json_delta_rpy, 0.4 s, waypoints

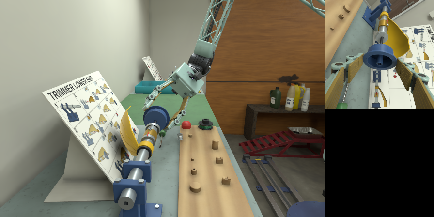R 908 222 122, 46 76 -46, 71 0 71, 90. Base. Camera 833 904 347, 9 -96 -28, -100 -9 -1

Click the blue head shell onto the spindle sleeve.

{"arm": {"position": {"x": -0.1, "y": 10.3, "z": -0.3}, "rotation": {"roll": 0.0, "pitch": 0.0, "yaw": 0.4}, "grip": 0.45}, "base": {"forward": 0.0, "left": -0.1, "turn_left": 0.0}}
